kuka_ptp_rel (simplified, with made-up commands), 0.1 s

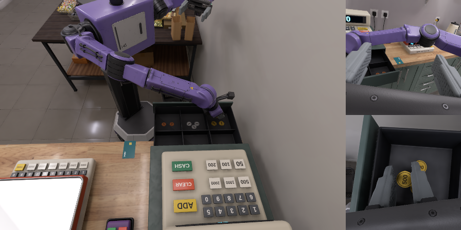R joints 96 2 61 40 124 53 -52, 709 34 77, 29 51 -81, 87 -50 0, 26. L joints 144 95 60 134 -9 -45 143, 388 146 393, 28 -96 -7, -96 -28 3, 94. Torso joints 790. Camera 815 -472 709, -35 44 -83, 74 67 5

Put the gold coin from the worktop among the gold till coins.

R: PTP_REL {A1 -0.93, A2 -0.82, A3 0.14, A4 -1.79, A5 -0.01, A6 0.56, A7 -0.67}
R: GRIP(41.1)
